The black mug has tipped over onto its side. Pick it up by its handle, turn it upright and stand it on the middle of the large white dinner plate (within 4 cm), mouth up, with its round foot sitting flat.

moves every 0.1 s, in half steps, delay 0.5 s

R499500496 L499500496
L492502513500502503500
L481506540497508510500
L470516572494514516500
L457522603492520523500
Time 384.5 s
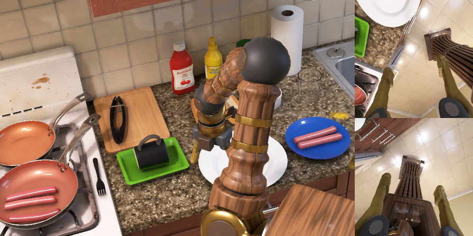C540 R590743481500600500587500451100e638670424 L500765517501600500587499451100e522655467

L450528623490524527500
L444532632489528530495
L440534635489530532500
L438536631488532535491e520646616
L436538625488534538500
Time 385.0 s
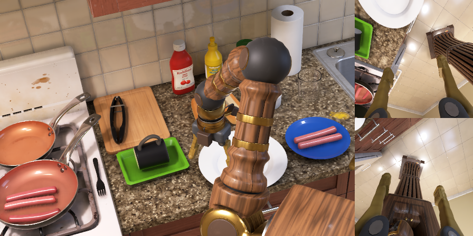C540 R590743481500600500587500451100e638670424 L497767524496600498585502447100e523658471

L438538617487536541495
L440538606487536541500
L441536593488536538495
L442536577488536538500
L444536566488536538500
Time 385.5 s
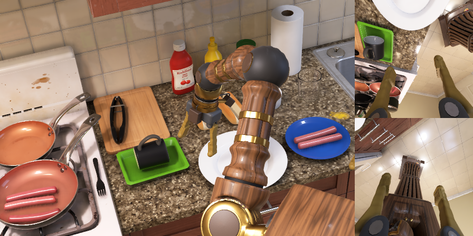C540 R590743481500600500587500451100e638670424 L487773550475596492572513432090e526675491

L445536553488536538500
L447536542488534538500
L450536530490530531500
L455534517493522525500
L467526506
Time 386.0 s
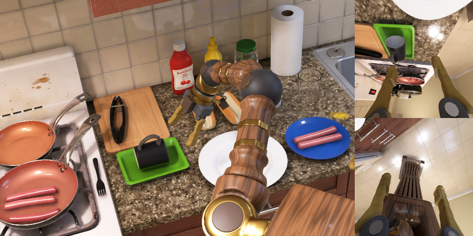C540 R590743481500600500587500451100e638670424 L476781570449586491549521415080e525699505

L479514498
hold
hold
hold
hold
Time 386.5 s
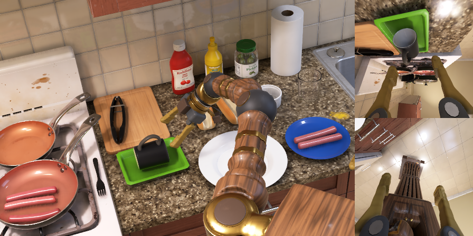C540 R590743481500600500587500451100e638670424 L466788578431572497527522406080e523716509

hold
hold
L499496488
hold
hold
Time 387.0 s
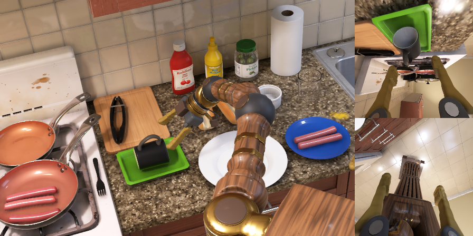C540 R590743481500600500587500451100e638670424 L465789579429571498525522406080e522719510

hold
L496500491
L483512493
L467528491
L457540491501498502500
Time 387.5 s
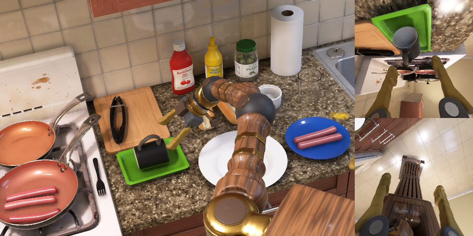C540 R590743481500600500587500451100e638670424 L465789578429571498525522406080e522719510

L454542491
L460536489
L470526489500500500500
L480514489
hold
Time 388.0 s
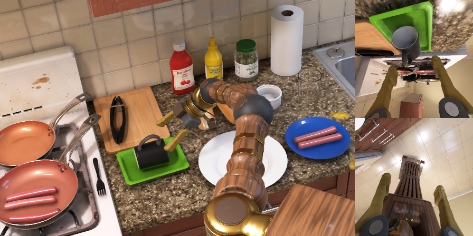C540 R590743481500600500587500451100e638670424 L462792578429571497526522406080e521720510

hold
L499498488500500500460
L499498488500500500460
L499498488500500500460
L499498488500500500460
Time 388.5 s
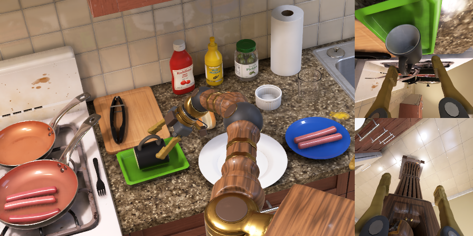C540 R590743481500600500587500451100e638670424 L456798578429570497526522406080e515726511

L499498488502500499460
L499496488502500499473
hold
hold
hold
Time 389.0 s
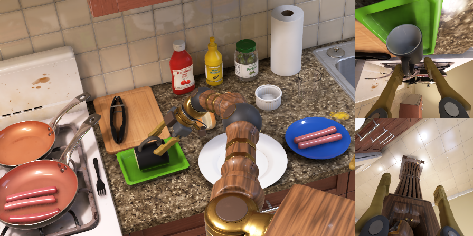C540 R590743481500600500587500451100e638670424 L455798578429570497526522406037e515727511

hold
hold
hold
hold
hold
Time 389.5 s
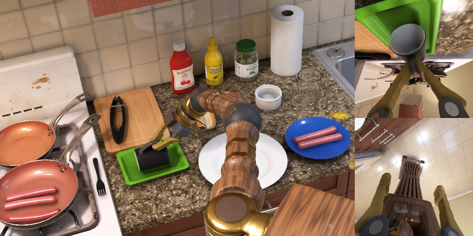C540 R590743481500600500587500451100e638670424 L455799578429571497526522406007e515727511

L502476489500500497500
L504458488503500490500
L506442488506502481500
L511438485510500469500
L519438485511500460500e477430494
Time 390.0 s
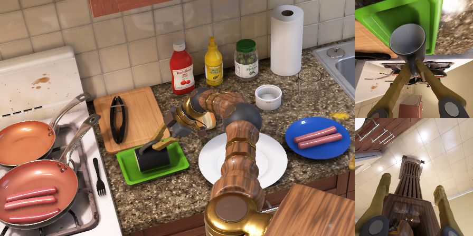C540 R590743481500600500587500451100e638670424 L455799578429571497526522406007e515727511

L526442484512500455500
L536448482513500452500
L546454482514500451500
L555460481514500451500
L561466482514500451500
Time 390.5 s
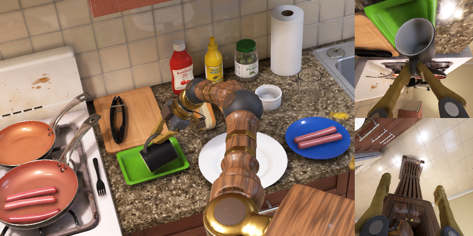C540 R590743481500600500587500451100e638670424 L457791578438578500529522407005e515717511

L568474482513500449500
L572480481514502451500
L577486480513502449500
L579492481513502452500
L582498481512500450500
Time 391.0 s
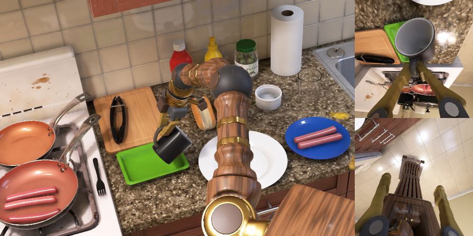C540 R590743481500600500587500451100e638670424 L464783575465594507535520409005e509696506

L582504481513500449500e453506499
L582510481513500449500e447516501
L579514481513500449500e439526504
L575520482513500449500e431540507
L571524482513500449500
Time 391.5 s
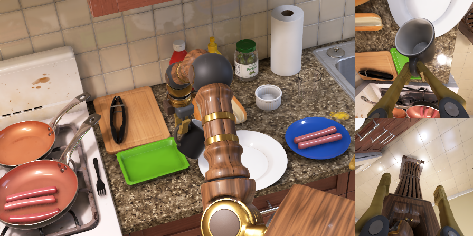C540 R590743481500600500587500451100e638670424 L479780573497599516541516410005e498683500

L565530484513500449500
L561534486514500451500
L554542487513500452500
L547546487512500455500
L534546489510498466500
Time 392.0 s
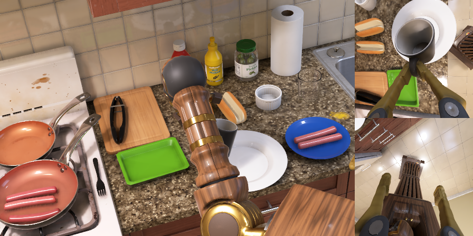C540 R590743481500600500587500451100e638670424 L495784570530592524545509411005e484681496

L519538492508498477500
L507524493
hold
hold
hold
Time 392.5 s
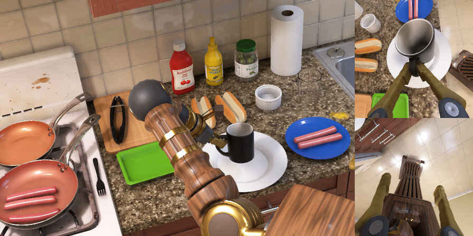C540 R590743481500600500587500451100e638671424 L507793568557576531546502411005e464694495

hold
L495494493500500497500
hold
hold
hold
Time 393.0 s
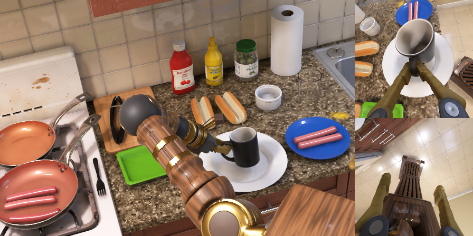C540 R590743481500600500587500451100e638670424 L509797568562571533547501412005e458703494

L489498505505500504500
L486504515510500508500
L482510520515500511500
L484514519516500513500
L485512513518498515500
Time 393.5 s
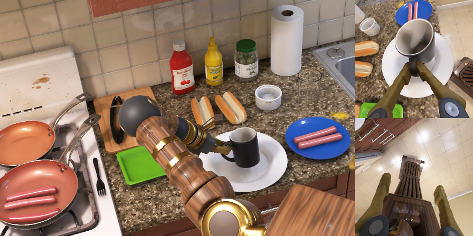C540 R590743481500600500587500451100e638671424 L509798568562571533547500412005e457704494

L487512506516498513500
L490512502514498510500
L491516501509500506500
L493516500
L493514497
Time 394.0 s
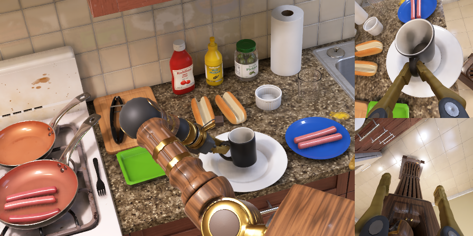C540 R590743481500600500587500451100e638671424 L508800572558572538546509412005e458706495

hold
hold
hold
hold
L495494496501500502534
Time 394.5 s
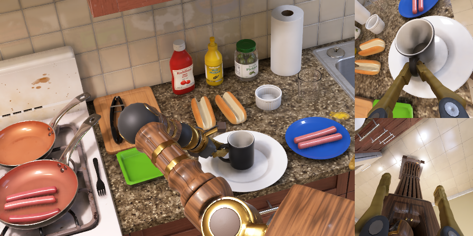C540 R590743481500600500587500451100e638671424 L507804573554572543545518413005e456710495

hold
hold
hold
L493492493
L482478485
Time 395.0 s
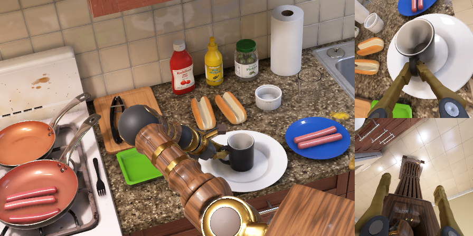C540 R590743481500600500587500451100e638671424 L507806573554572543545518413006e456711495

L468456476
L455430463
L446408457e500426476
L445394456e507414471
L449388458e514410471
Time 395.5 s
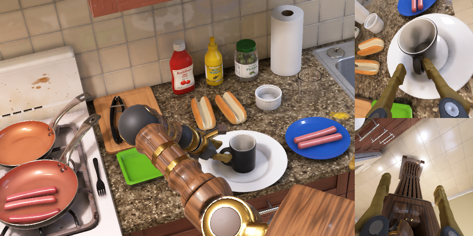C540 R590743481500600500587500451100e638671424 L507805573554572543545519413040e456711495

L456400465e521422478
L466416472500500500500e526438489
L475444481e529464504
Le529484517
hold
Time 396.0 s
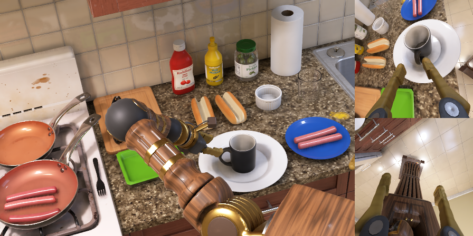C540 R590743481500600500587500451100e638670424 L500792567554572544545519413040e451701488

L495492493
hold
hold
hold
hold
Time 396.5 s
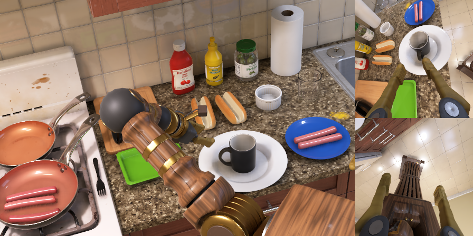C540 R590743481500600500587500451100e638671424 L495780563554572544546519413040e451688481

hold
hold
hold
hold
hold
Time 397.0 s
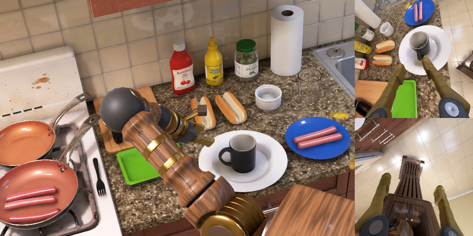C540 R590743481500600500587500451100e638670424 L495779563554572543545518413040e451688480

hold
hold
hold
hold
hold
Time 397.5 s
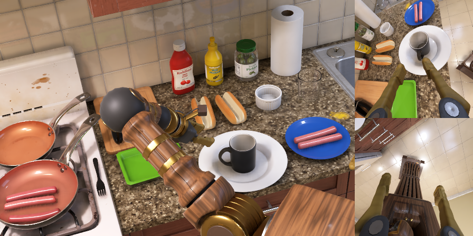C540 R590743481500600500587500451100e638670424 L495779563554572543545518413040e451688480

hold
hold
hold
hold
hold
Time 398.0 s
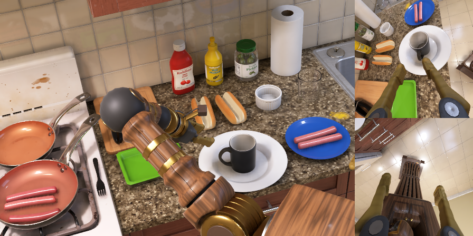C540 R590743481500600500587500451100e638670424 L495779563554572543545518413040e451688480

hold
hold
hold
hold
hold
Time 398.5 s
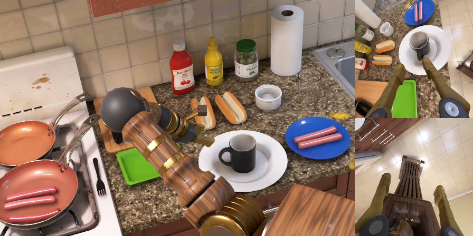C540 R590743481500600500587500451100e638670424 L495779563554572543545518413040e451688480

done
